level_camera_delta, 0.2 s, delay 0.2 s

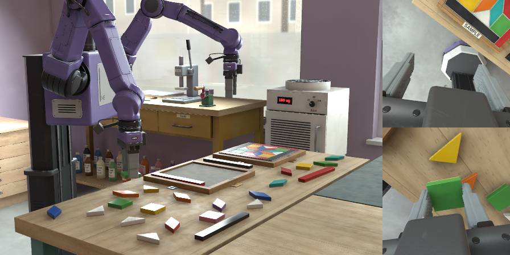R -180 383 1456, 0 100 -1, 39 0 -92, 47. L 157 221 2057, 0 100 0, -22 0 -98, 94. Base. Camera 445, 0 17 99, 100 1 0

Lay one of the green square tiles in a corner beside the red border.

R578500589501465500496 L500500500500500500500 B500500500
